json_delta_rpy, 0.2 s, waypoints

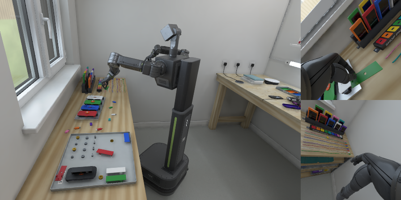R 481 -267 1083, 0 0 -100, 100 0 0, 81, tips 13 -11 103, 20 90 104, 5 89 105, -8 34 55, -18 33 50. L 618 212 900, 0 0 -100, -76 -66 0, 0, tips 13 -34 104, 14 -45 106, 5 -38 52, -9 -36 47, -18 -35 43. Base. Camera -624 1253 1525, 51 -75 -42, -80 -59 8

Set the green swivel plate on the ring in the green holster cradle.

{"right": {"position": {"x": -0.1, "y": 0.4, "z": 0.1}, "rotation": {"roll": -0.1, "pitch": 0.0, "yaw": 0.0}, "grip": 0.99, "thumb": {"thumb_x": 0.0, "thumb_y": 0.0, "thumb_z": 0.2}, "middle": {"middle_x": 0.0, "middle_y": 0.2, "middle_z": 0.0}, "ring": {"ring_x": 0.0, "ring_y": 0.3, "ring_z": -0.6}, "little": {"little_x": 0.1, "little_y": 0.1, "little_z": -0.6}}, "left": {"position": {"x": -6.5, "y": 45.3, "z": 2.4}, "rotation": {"roll": 0.0, "pitch": 0.1, "yaw": -20.0}, "thumb": {"thumb_x": 2.3, "thumb_y": -11.0, "thumb_z": -4.0}, "index": {"index_x": 1.8, "index_y": 10.3, "index_z": -4.5}, "middle": {"middle_x": 0.0, "middle_y": 0.0, "middle_z": -0.2}, "ring": {"ring_x": -0.1, "ring_y": -0.2, "ring_z": -0.1}, "little": {"little_x": 0.3, "little_y": 0.0, "little_z": 0.0}}}
